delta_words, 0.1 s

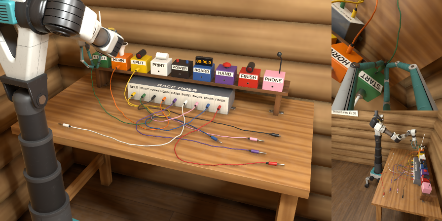R -383 702 1807, 13 96 24, -98 9 18, 6, tips 0 -16 199, 3 3 195, -7 4 198. Base. Camera 856, 0 47 88, 100 1 0

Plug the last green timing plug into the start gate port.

R right 1 away 2 close 6t500522492i492487494m509485494
